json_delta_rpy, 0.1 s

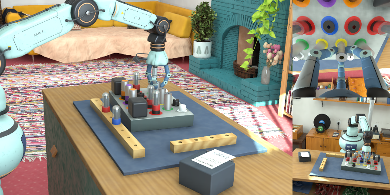R 666 142 120, 0 2 -100, 58 81 2, 21, tips 0 -17 145, 16 10 146, -17 10 146. Base. Camera -72 -1504 646, 37 88 -31, 92 -38 1

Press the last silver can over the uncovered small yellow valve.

{"arm": {"position": {"x": -0.1, "y": 0.0, "z": -2.6}, "grip": 0.13}}
